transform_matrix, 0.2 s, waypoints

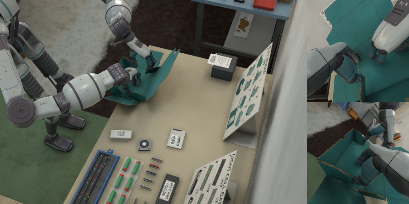R 635 -64 844, 15 1 -99, 0 100 1, 54, tips 21 21 153, 30 95 155, 6 95 154. L 639 72 874, 1 -1 -100, -100 1 -1, 46, tips 21 -24 153, 30 -91 154, 6 -91 154. Base. Camera 1213 -1196 2352, -23 57 -79, 94 34 -3
right matrix: -0.989 0.003 0.149 0.635 0.005 1.000 0.014 -0.064 -0.149 0.014 -0.989 0.844; gripper: 0.054; thumb: 0.021 0.021 0.153; index: 0.030 0.095 0.155; middle: 0.006 0.095 0.154
left matrix: -0.007 -1.000 0.010 0.639 -1.000 0.007 -0.013 0.072 0.013 -0.010 -1.000 0.874; gripper: 0.046; thumb: 0.021 -0.024 0.153; index: 0.030 -0.091 0.154; middle: 0.006 -0.091 0.154
base: 0.000 0.000 0.000

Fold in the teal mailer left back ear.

right matrix: -0.991 0.007 0.134 0.635 0.008 1.000 0.007 -0.065 -0.134 0.008 -0.991 0.830; gripper: 0.060; thumb: 0.023 0.021 0.154; index: 0.030 0.103 0.156; middle: 0.006 0.096 0.155
left matrix: -0.011 -1.000 0.005 0.637 -1.000 0.011 -0.012 0.100 0.012 -0.005 -1.000 0.881; gripper: 0.047; middle: 0.006 -0.091 0.155
